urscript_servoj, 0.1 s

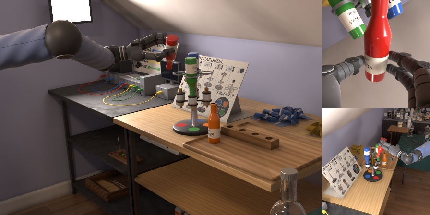R joints 103 31 -114 107 21 -86 30, 1005 -90 389, 98 -20 10, 12 85 52, 43, tips 0 -33 176, 15 32 178, -15 32 178. Torso joints 581. Base. Camera 534 -1939 663, 22 94 -27, 97 -24 -6
servoj([1.7988, 0.5465, -1.9922, 1.8656, 0.3738, -1.4972, 0.5191])
rq_move(184)
set_thumb([0.000, -0.033, 0.176])
set_index([0.015, 0.032, 0.178])
set_middle([-0.015, 0.032, 0.178])
set_torso([0.581])
set_base([0.000, 0.000, 0.0000])

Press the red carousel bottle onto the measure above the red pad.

servoj([1.8260, 0.4847, -1.9666, 1.8081, 0.1909, -1.5140, 0.3151])
rq_move(209)
set_thumb([0.000, -0.021, 0.173])
set_index([0.015, 0.024, 0.176])
set_middle([-0.015, 0.024, 0.176])
set_base([0.000, 0.000, -0.0001])
